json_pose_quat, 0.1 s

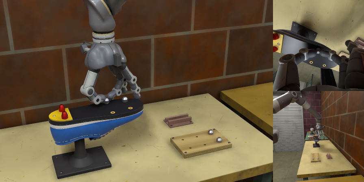R 664 221 178, 0 0 -100, 4 -100 0, 9, tips 0 -18 158, 30 94 176, 0 15 160, -30 95 177. Base. Camera -113 767 626, 70 -59 -41, -65 -76 -1
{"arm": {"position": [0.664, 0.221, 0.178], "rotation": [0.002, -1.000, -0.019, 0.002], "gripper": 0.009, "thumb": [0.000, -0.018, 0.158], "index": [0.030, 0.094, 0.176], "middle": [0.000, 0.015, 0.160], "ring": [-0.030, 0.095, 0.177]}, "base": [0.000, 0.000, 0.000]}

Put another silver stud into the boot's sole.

{"arm": {"rotation": [-0.002, -0.999, -0.054, 0.000], "gripper": 0.000, "thumb": [0.000, -0.012, 0.154], "middle": [0.000, 0.005, 0.155], "ring": [-0.030, 0.094, 0.177]}}
